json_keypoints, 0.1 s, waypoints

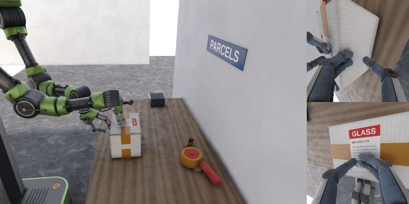R 672 -87 174, 18 34 -92, 7 -94 -34, 7, tips 0 -11 145, 12 10 146, -12 15 148. L 584 -95 120, 71 1 -71, -71 -1 -71, 22, tips 0 20 145, 12 -19 147, -12 -19 146. Base. Camera 710 -1076 744, 12 89 -43, 99 -12 3
{"right": {"points": [650.8, -127.7, 284.8, 670.9, -74.2, 178.5, 672.8, -99.1, 169.5], "thumb": [0.0, -11.1, 145.4], "index": [11.5, 10.1, 146.2], "middle": [-11.5, 15.0, 147.7]}, "left": {"points": [499.2, -96.1, 205.2, 569.1, -95.1, 105.4, 598.7, -94.8, 134.9], "thumb": [0.0, 20.1, 145.3], "index": [11.5, -19.0, 146.9], "middle": [-11.5, -18.5, 146.1]}, "base": [0.0, 0.0, 0.000]}

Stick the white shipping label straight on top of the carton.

{"right": {"points": [627.2, -127.1, 275.2, 645.0, -69.5, 170.0, 647.3, -102.5, 158.2], "thumb": [0.0, -11.4, 145.5], "index": [11.5, 10.1, 146.7], "middle": [-11.5, 28.9, 152.3]}, "left": {"points": [499.1, -96.0, 205.0, 569.1, -94.7, 105.3, 599.2, -94.5, 135.5], "thumb": [0.0, 19.9, 145.2], "index": [11.5, -18.7, 146.0], "middle": [-11.5, -18.7, 146.1]}, "base": [0.5, 0.0, 0.000]}
